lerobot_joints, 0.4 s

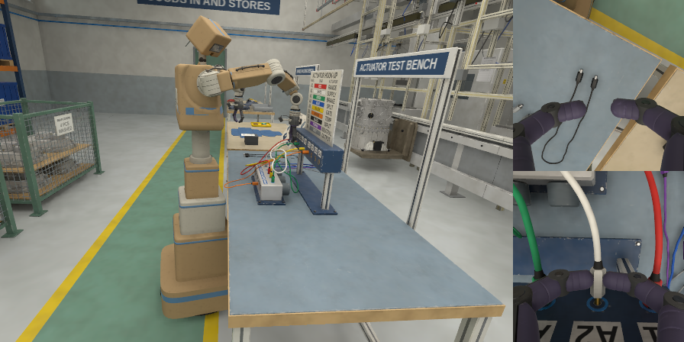R joints 106 1 -129 61 -63 33 74, 484 -157 216, -2 0 -100, 21 98 0, 7, tips 0 -13 130, 0 11 130. L joints 113 61 -110 128 -83 8 82, 302 361 240, 0 -1 -100, -29 96 -1, 22, tips 0 19 130, 0 -19 131. Torso joints 597. Base. Camera -169 -1564 550, 29 90 -32, 95 -29 5
{"right_j1.pos": 106.4, "right_j2.pos": 1.0, "right_j3.pos": -128.6, "right_j4.pos": 61.0, "right_j5.pos": -63.3, "right_j6.pos": 33.1, "right_j7.pos": 74.3, "right_grip.pos": 6, "right_thumb_x.pos": 0.0, "right_thumb_y.pos": -12.6, "right_thumb_z.pos": 129.7, "right_index_x.pos": 0.0, "right_index_y.pos": 11.4, "right_index_z.pos": 130.1, "left_j1.pos": 113.2, "left_j2.pos": 60.9, "left_j3.pos": -110.3, "left_j4.pos": 127.6, "left_j5.pos": -82.9, "left_j6.pos": 8.5, "left_j7.pos": 82.3, "left_grip.pos": 17, "left_thumb_x.pos": 0.0, "left_thumb_y.pos": 19.4, "left_thumb_z.pos": 130.2, "left_index_x.pos": 0.0, "left_index_y.pos": -18.9, "left_index_z.pos": 130.5, "t1.pos": 597.3, "forward.pos": 0.0, "left.pos": 0.0, "turn_left.pos": 0.0}

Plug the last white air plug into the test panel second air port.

{"right_j1.pos": 106.3, "right_j2.pos": 0.7, "right_j3.pos": -129.1, "right_j4.pos": 60.0, "right_j5.pos": -63.2, "right_j6.pos": 33.7, "right_j7.pos": 73.7, "right_grip.pos": 0, "right_thumb_x.pos": 0.0, "right_thumb_y.pos": 0.1, "right_thumb_z.pos": 122.2, "right_index_x.pos": 0.0, "right_index_y.pos": -8.6, "right_index_z.pos": 114.6, "left_j1.pos": 113.1, "left_j2.pos": 60.9, "left_j3.pos": -110.3, "left_j4.pos": 127.4, "left_j5.pos": -82.9, "left_j6.pos": 8.5, "left_j7.pos": 82.2, "left_grip.pos": 17, "left_thumb_x.pos": 0.0, "left_thumb_y.pos": 19.8, "left_thumb_z.pos": 130.3, "left_index_x.pos": 0.0, "left_index_y.pos": -19.5, "left_index_z.pos": 130.8, "t1.pos": 597.3, "forward.pos": 0.0, "left.pos": 0.0, "turn_left.pos": 0.0}
